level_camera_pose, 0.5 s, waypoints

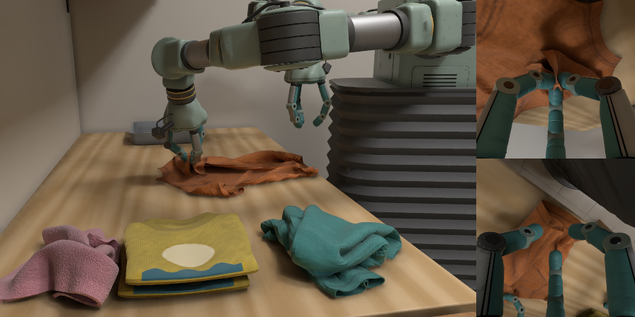R 160 170 1053, 5 100 1, 27 0 -96, 35, tips 0 -26 147, 22 13 147, -22 12 147. L -107 243 983, 7 93 35, -100 6 3, 2, tips 0 11 144, 7 -4 142, -7 -3 142. Base. Camera 289, 0 24 97, 100 0 0
R540542513505600501527500404035t500500500i500500500m500500500 L473561496507593535400506503002t500500500i500500500m500500500 B500500500

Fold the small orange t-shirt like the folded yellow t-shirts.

L474561497506593536400505503012t500481489i478512483m522513483
